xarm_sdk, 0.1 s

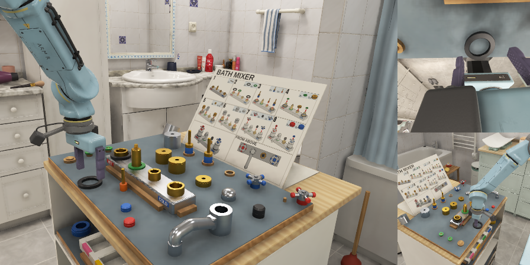R 451 167 860, 0 0 -100, 18 -98 0, 72. Base. Camera 188 -541 1179, 64 70 -30, 75 -66 4
arm.set_servo_cartesian([450.7, 167.3, 860.2, -179.9, 0.1, 10.2])
arm.set_gripper_position(850)
base.move(0.0, 0.0, 0.0)

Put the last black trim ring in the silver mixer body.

arm.set_servo_cartesian([451.6, 167.8, 855.2, -179.9, 0.1, 10.2])
arm.set_gripper_position(844)
base.move(-0.3, 0.0, 0.0)
